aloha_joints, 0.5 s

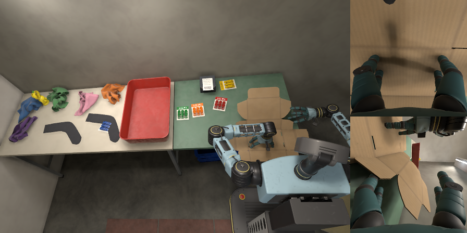R joints 34 45 -39 71 135 -76 -95, 521 -162 102, 2 98 -18, 0 18 98, 112, tips 18 -66 131, 19 66 131, -19 66 131, -19 -66 131. L joints 70 27 -93 113 68 -86 -3, 371 32 14, 1 0 -100, 0 100 0, 112, tips 19 66 131, 19 -66 131, -19 -65 131, -19 66 131. Torso joints 667. Base. Camera -194 391 1390, 50 14 -85, 2 -99 -15
[1.221, 0.466, -1.618, 1.965, 1.180, -1.504, -0.053, 1.00, 0.019, 0.066, 0.131, 0.019, -0.066, 0.131, -0.019, -0.065, 0.131, -0.019, 0.066, 0.131, 0.597, 0.778, -0.675, 1.246, 2.358, -1.334, -1.667, 1.00, 0.018, -0.066, 0.131, 0.019, 0.066, 0.131, -0.019, 0.066, 0.131, -0.019, -0.066, 0.131, 0.667, 0.000, 0.000, 0.000]

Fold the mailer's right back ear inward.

[1.208, 0.466, -1.627, 1.952, 1.173, -1.490, -0.054, 0.91, 0.019, 0.062, 0.132, 0.019, -0.058, 0.133, -0.019, -0.068, 0.130, -0.019, 0.062, 0.133, 0.405, 0.938, -0.614, 1.665, 2.387, -1.123, -1.554, 1.00, 0.018, -0.066, 0.131, 0.019, 0.066, 0.131, -0.019, 0.066, 0.131, -0.019, -0.066, 0.131, 0.666, 0.000, 0.000, 0.000]
